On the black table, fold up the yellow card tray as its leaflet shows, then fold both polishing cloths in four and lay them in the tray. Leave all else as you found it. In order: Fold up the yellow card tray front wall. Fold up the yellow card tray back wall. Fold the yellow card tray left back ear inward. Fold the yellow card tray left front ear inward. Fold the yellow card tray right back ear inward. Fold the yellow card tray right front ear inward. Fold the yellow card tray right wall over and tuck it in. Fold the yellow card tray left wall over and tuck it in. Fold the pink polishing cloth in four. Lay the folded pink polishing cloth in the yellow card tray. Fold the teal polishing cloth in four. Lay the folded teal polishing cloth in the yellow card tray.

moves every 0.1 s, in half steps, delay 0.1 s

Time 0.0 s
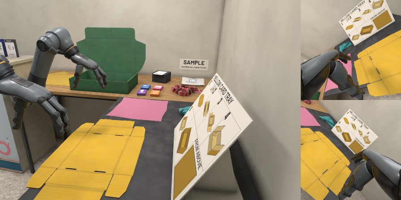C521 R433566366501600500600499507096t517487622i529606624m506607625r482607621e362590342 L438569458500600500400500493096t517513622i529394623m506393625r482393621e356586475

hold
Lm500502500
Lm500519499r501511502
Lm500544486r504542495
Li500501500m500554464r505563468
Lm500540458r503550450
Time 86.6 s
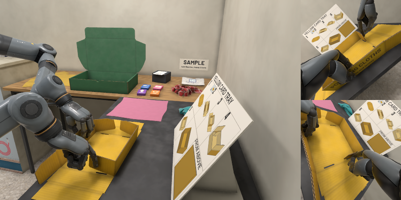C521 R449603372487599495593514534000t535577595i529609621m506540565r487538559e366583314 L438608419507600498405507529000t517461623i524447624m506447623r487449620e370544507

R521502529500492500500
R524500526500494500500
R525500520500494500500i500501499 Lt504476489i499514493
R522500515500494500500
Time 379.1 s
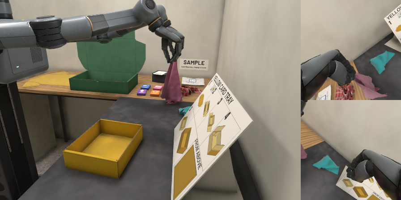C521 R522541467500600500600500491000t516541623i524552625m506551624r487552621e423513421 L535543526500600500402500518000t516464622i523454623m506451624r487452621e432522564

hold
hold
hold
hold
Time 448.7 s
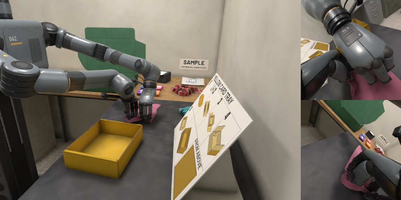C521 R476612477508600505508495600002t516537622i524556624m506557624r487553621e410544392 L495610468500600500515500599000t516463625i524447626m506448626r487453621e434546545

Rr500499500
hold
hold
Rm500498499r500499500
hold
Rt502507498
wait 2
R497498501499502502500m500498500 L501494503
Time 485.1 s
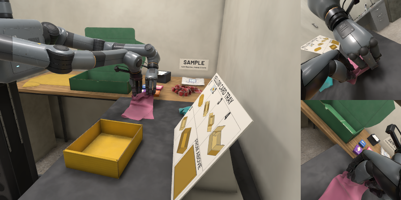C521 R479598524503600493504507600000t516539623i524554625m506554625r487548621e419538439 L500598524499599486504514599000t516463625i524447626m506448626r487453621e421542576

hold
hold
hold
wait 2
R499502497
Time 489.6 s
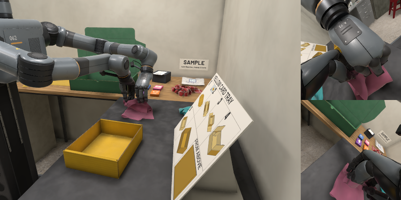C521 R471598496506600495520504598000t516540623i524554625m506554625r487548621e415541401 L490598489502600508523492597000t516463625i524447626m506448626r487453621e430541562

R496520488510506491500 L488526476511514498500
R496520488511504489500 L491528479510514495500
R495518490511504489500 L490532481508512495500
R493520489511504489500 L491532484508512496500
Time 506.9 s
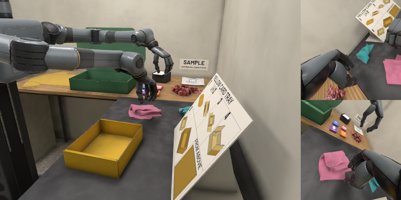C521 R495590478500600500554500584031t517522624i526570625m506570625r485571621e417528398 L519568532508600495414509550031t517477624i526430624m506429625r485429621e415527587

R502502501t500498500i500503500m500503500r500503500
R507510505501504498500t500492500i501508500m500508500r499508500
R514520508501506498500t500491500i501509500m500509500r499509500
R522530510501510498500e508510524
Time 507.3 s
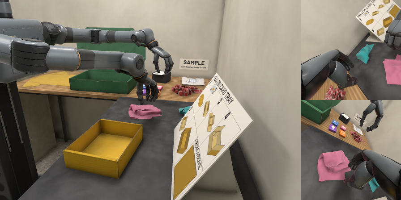C521 R497592478501600500556499583044t517516624i526577625m506577625r485578621e418530400 L519568532508600495414509551031t517477624i526430624m506429625r485429621e415527587

R527538514503512499500e508514531
R530540518503514497500
R528540517503514497500
R527536514501512496500
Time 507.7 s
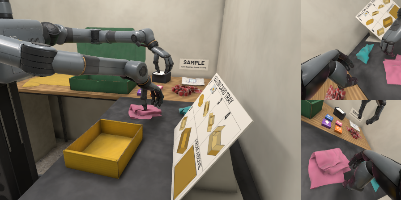C521 R503600482501600502564497577050t517513624i527580625m506580625r484580621e419534407 L519569532508600495414509551031t517477624i526430624m506429625r485429621e415527587

R524532511501510496500
R520526510501508498500
R514520508501506498500
R509512505501506498500
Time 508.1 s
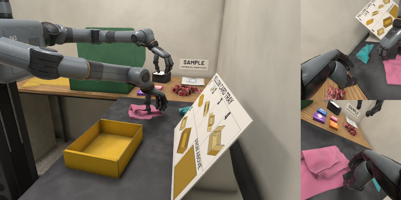C521 R507606484503600503568496573050t517513624i527580625m506580625r484580621e420537414 L519569532508600495414509551031t517477624i526430624m506429625r485429621e415527587

R506508502
hold
hold
hold
R499504502500498500500t500502500i500499500m500499500r500497500
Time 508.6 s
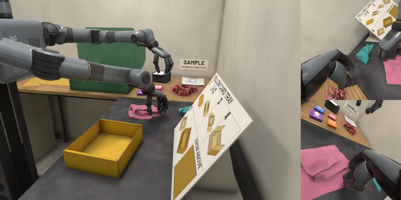C521 R508607485503600503569496572050t517513624i527580625m506580625r484580621e420538415 L519569532508600495414509551031t517477624i526430624m506429625r485429621e415527587

R497510501500496500500t500506500i500497500m500498500
R497512501500494500500t500503500i500498500r500498500
R497512501500494500500t500503500i500498500r500495500
R497510501t500499500m500498500r500499500
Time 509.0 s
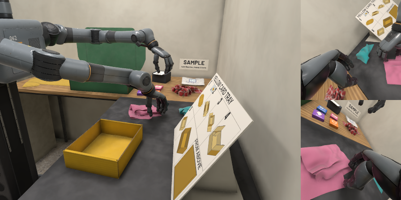C521 R508609485503600503567496574044t517517624i526578625m506578625r485577621e420539416 L519569532508600495414509551031t517477624i526430624m506429625r485429621e415527587

R500506500500498500500
R500504500t500499500
hold
hold
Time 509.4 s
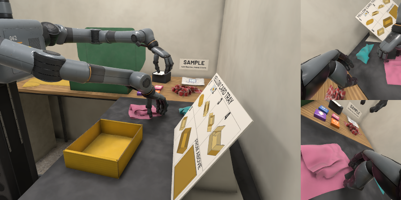C521 R507610485503600503566496575044t517517624i526577625m506577625r485577621e419540417 L519569532508600495414509551031t517477624i526430624m506429625r485429621e415527587

hold
R501504498i500499500
R501508498
R500510500
R499506502
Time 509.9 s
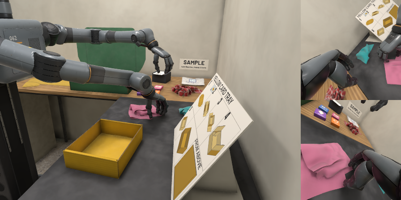C521 R508612485503600503566496575043t517516624i526576625m506577625r485577621e419541417 L519569532508600495414509551031t517477624i526430624m506429625r485429621e415527587

Ri500501500
hold
Rt500501500
hold
Ri500501500
hold
R500504500
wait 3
R501504503501496498500t500505500i500496500m500495500r500495500
R503504503503494497500
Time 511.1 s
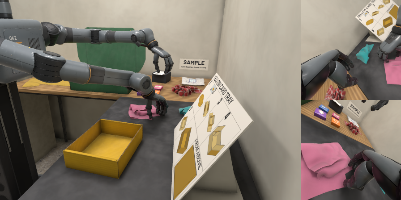C521 R507612485503600503566496575043t517517624i526576625m506576625r485577621e419541418 L519568532508600495414509551031t517477624i526430624m506429625r485429621e415527587

R503506503505496498500t500505500i500495500m500495500r500495500
R504506501503496497500t500505500i500496500m500495500r500495500
R505508504503494497500i500496500
R505508504503492497500t500505500i500497500
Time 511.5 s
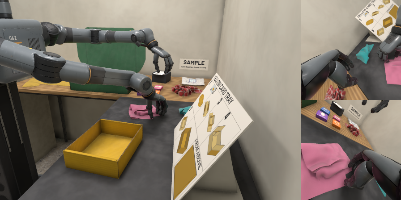C521 R508612486505600505563493578033t517520624i526570625m506569625r485570621e419542419 L519568532508600495414509551031t517477624i526430624m506429625r485429621e415527587

R505508504503492499500t500502500i500501500r500498500
R505508504503492499500t501507499i500498500m500498500r500495500
Rt501511498i500495499m500496499r500495500
Rt501514497i499493499m500496499r500496500
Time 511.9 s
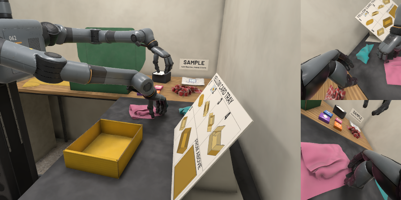C521 R509612487506600507558491581028t517523624i525568624m506567625r486565621e419542421 L519568532508600495414509551031t517477624i526430624m506429625r485429621e415527587

Rm500496499r500497500
Rt500504500r500497500
Rt500499501r500497500
Rt500497501
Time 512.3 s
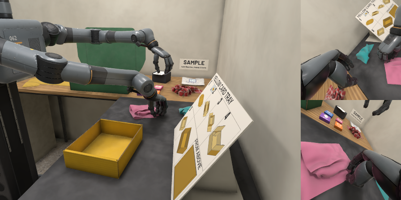C521 R509612487506600508558491581012t517534622i525563624m506562624r486561621e419542421 L519568532508600495414509551031t517477624i526430624m506429625r485429621e415527587

Ri500500501r500498500
R501504498500498500500m500499501r500498500
R503502499500492500500t500502500i500498500m500498500
R504502501500486500500t500506499i500495498m500496499
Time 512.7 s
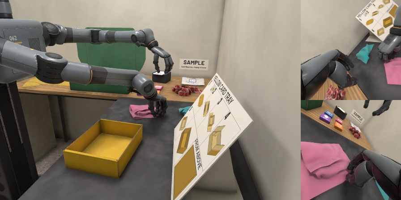C521 R509612487506600508557490582012t518533622i525562624m506562624r486558621e419542422 L519568532508600495414509551031t517477624i526430624m506429625r485429621e415527587

R507502503500482500500r500499500
R507500505503480499500t500505499i500496499m500497500r500498500
R500502504502484501500e492482583
R497502501t500502499i500498500m500498500r500498500
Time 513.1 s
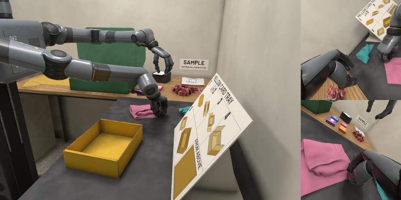C521 R511612487505599510546489588002t518539621i524557623m506558623r487557621e419542433 L519569532508600495414509551031t517477624i526430624m506429625r485429621e415527587

Rt500502500i500498500r500498500
Rt500502500m500498500
Ri500498500
Rr500498500
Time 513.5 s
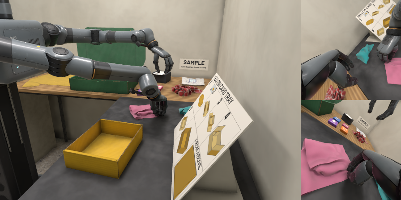C521 R510612488505599510544489589000t518542621i524556623m506555623r487555621e419540439 L519568532508600495414509551031t517477624i526430624m506429625r485429621e415527587

Rt500498501i500500501
R501496498t500496502i500501501
R501494498t500496502m500500501r500499500e500500478
R500494500t500497501r500499500e500502472
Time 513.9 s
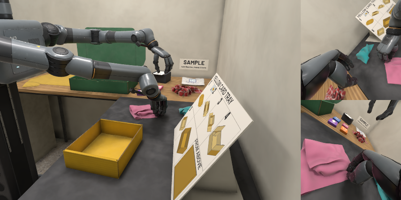C521 R511612487505599509544490589001t517538622i524556624m506555624r487553621e419540437 L519568532508600495414509551031t517477624i526430624m506429625r485429621e415527587

R497496501r500498500e500502478
Rt500498500
hold
Rt499497501i500504501m500505500r499509500
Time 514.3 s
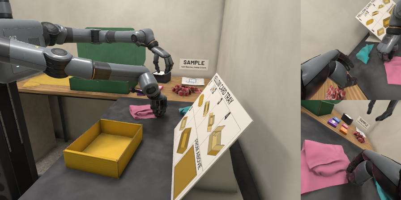C521 R510611487505599509544490589003t517536623i524556624m506555624r487551621e419540434 L519569532508600495414509551031t517477624i526430624m506429625r485429621e415527587

hold
Rr499507500
Rt500497500i500503500m500504500r500505500
R500498500t500492500i501508500m500508500r499509500
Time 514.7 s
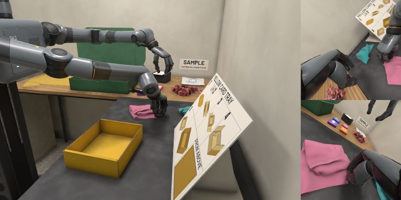C521 R510611487505599510544489589011t516533623i525560625m506561624r486561621e419540434 L519569532508600495414509551031t517477624i526430624m506429625r485429621e415527587

hold
hold
R500500500
hold
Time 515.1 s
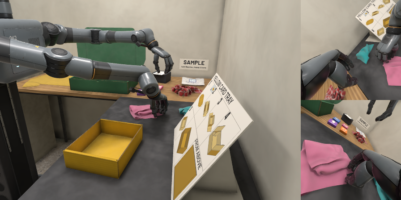C521 R510611487504599510544489589025t516526623i525568625m506568624r486568621e419540435 L519569532508600495414509551031t517477624i526430624m506429625r485429621e415527587

R500492500
R500472500495504502500
R494454498490506503500
R484446498490502503500
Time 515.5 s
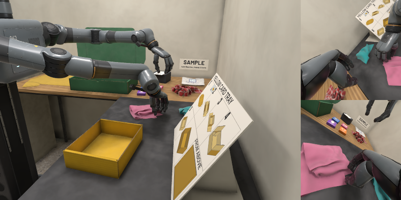C521 R510606487503600506547493588025t516526623i525568625m506568624r485569621e420539428 L519569532507600495414509551031t517477624i526430624m506429625r485429621e415527587

R472450496494496504500e505468436
R459456495494492504500e504468438
R450462496494490504500
R446470497497486503500
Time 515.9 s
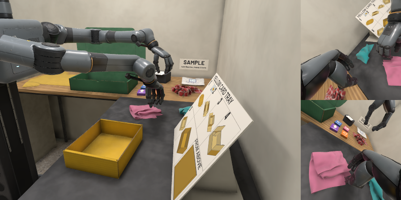C521 R502596486501600500543499591025t516526623i525568625m506568624r485569621e421533414 L519569532507600495414509551031t517477624i526430624m506429625r485429621e415527587

R447478499499482502500
R445484503499478502500
R447486506499478502500
R447488510502478501500
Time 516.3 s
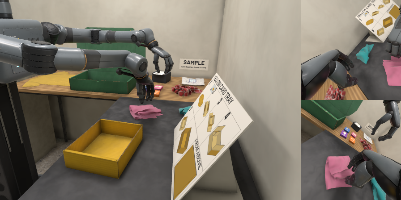C521 R490592486501600500529500596025t516526623i525568625m506568624r485569621e419531405 L519569532507600495414509551031t517477624i526430624m506429625r485429621e415527587

R446490512501478503500
R448492514499478502500e497492486
R449492515500480500500
R451494516500482500500
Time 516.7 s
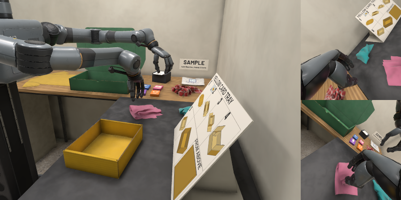C521 R479590489501600500514500599025t516526623i525568625m506568624r485569621e418530401 L519569532507600495414509551031t517477624i526430624m506429625r485429621e415527587

R453496517499482502500
R456498515499484502500
R463500514502488501500
R478500507
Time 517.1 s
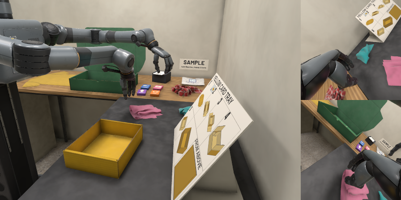C521 R470590493501600500502500600025t516526623i525568625m506568624r485569621e417531399 L519569532508600495414509551031t517477624i526430624m506429625r485429621e415527587

R493500502500498500500
hold
hold
B501500500
B510500500
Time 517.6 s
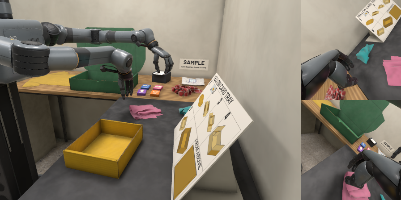C521 R469590493501600500501500600025t516526623i525568625m506568624r485569621e417531399 L519569532508600495414509551031t517477624i526430624m506429625r485429621e415527587

B524500500
B539500500
B548500499
B550500499
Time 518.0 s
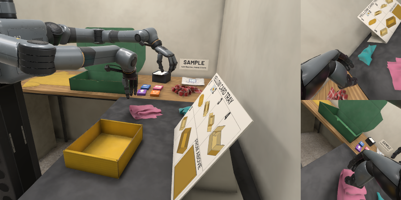C521 R480589491501600500501500600025t516526623i525568625m506568624r485569621e431531396 L530568530508600495414509550031t517477624i526430624m506429625r485429621e429527585

B545500500
B535500500
B520500500
hold
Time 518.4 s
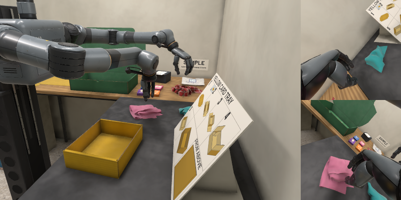C521 R498590488500600500501500600025t516526623i525568625m506568624r485569621e446531394 L549569527507600495414508551031t517477624i526430624m506429625r485429621e444527583

hold
hold
hold
R504502500
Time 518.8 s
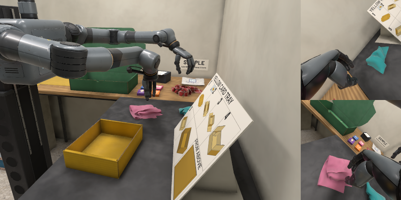C521 R497589488501600500501500600025t516526623i525568625m506568624r485569621e446531394 L548568527508600495414509551031t517477624i526430624m506429625r485429621e444527583

hold
hold
hold
hold
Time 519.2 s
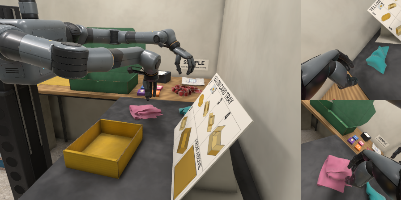C521 R498590488501600500501500600025t516526623i525568625m506568624r485569621e446531394 L548569527507600495414509551031t517477624i526430624m506429625r485429621e444527583

hold
R512502496500512500500t500497500i500502500m500503500r500502500
R522502493500526500500
R524504492500532500500i500502500m500502500
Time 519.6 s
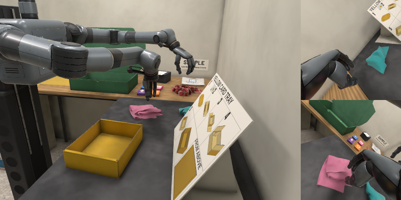C521 R500590488501600500508500600028t516525623i525569625m506569624r485570621e446530394 L549569527507600495414509551031t517477624i526430624m506429625r485429621e444527583

R522508493500534500500
R522510493500534500500
R522514493500534500500
R521518495500534500500
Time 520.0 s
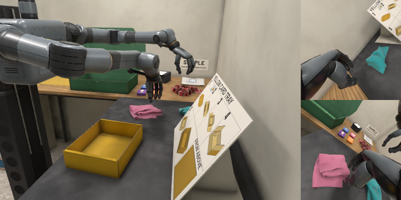C521 R505592486500600500532500595030t516523623i526570625m506570624r485570621e446530392 L548569527508600495414509551031t517477624i526430624m506429625r485429621e444527583

R518520496501532498500
R516522497501532498500e498506499
R514524497500532500500
R513524499500532500500
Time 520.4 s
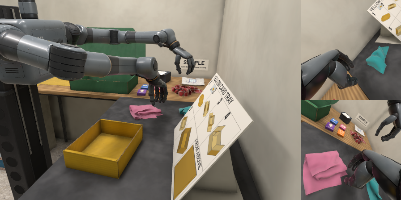C521 R509596486500600500554500584030t516523623i526570625m506570624r485570621e445532393 L548569527508600495414509551031t517477624i526430624m506429625r485429621e444527583

R513528500500530500500
R511532500501526498500
R507538498501524498500
R504544500501524496500
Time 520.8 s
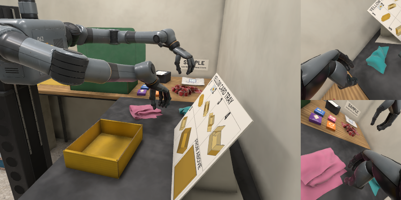C521 R511602486500600500571500571030t516523623i526570625m506570624r485570621e445538395 L548569527508600495414509551031t517477624i526430624m506429625r485429621e444527583

R504544501503520497500
R503530499
R500510500501504498500
hold
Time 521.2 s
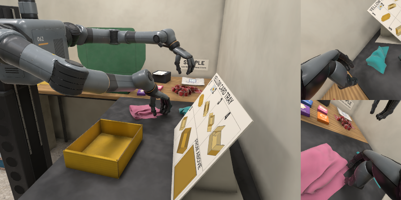C521 R512610486501600502578498562030t516523623i526570625m506570624r485570621e443544396 L548569527508600495414509551031t517477624i526430624m506429625r485429621e444527583

R500498500500500500500
hold
R500500500
hold
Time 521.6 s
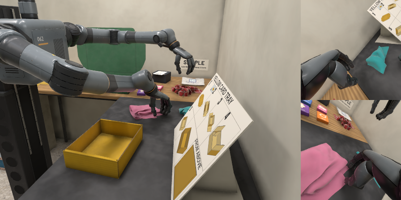C521 R512610486502600501579498562030t516523623i526570625m506570624r485570621e443544396 L548569527508600495414509551031t517477624i526430624m506429625r485429621e444527583

hold
R500504500
R500508500
R500510500500502500500
R500508500
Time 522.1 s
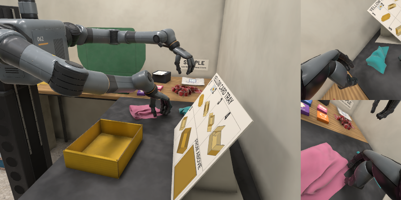C521 R512611486502600502579498562030t516523623i526570625m506570624r485570621e443545396 L548569527508600495414509551031t517477624i526430624m506429625r485429621e444527583

R500506500
R500504500
hold
hold
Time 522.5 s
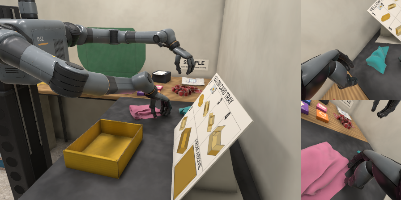C521 R512612486502600501579498561031t516523623i526570625m506570624r485570621e443546397 L548568527508600495414509551031t517477624i526430624m506429625r485429621e444527583

R500504500t501500500
hold
hold
R500506500
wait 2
R502506501501496498500t500505500i499494500m500495500r500495500
R504506501501490498500t500511500m500489500r501489500
R506506500501486498500i499494500m500493500r501493500
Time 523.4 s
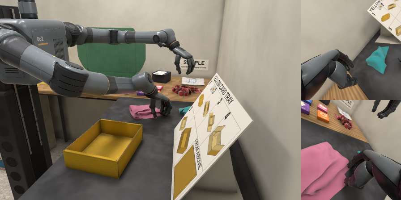C521 R513612486502600502577497564023t516525624i525566625m506565625r486565621e443545397 L548568527508600495414509551031t517477624i526430624m506429625r485429621e444527583

R508506501503482499500t500505500i499494500m500495500r500495500
R508506501503480499500t500504500m500497500r500498500
R508506501501476498500t501503499i500497499m500498500r501494500e511476506
R508506501501474498500t501509498i500495498m500497499r501494500
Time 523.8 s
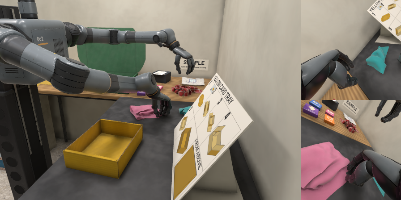C521 R514612487503600503567496575012t517532624i525560625m506560625r486559621e445541398 L548568527508600495414509551031t517477624i526430624m506429625r485429621e444527583

R511506500501474498500t501512497i499494498m500496499r500495500
R508504501502474501500
R506502502502476501500t499496501i500503501m500502500r500504500
R504500501500484500500t499495501i500503501m500501500r500500499
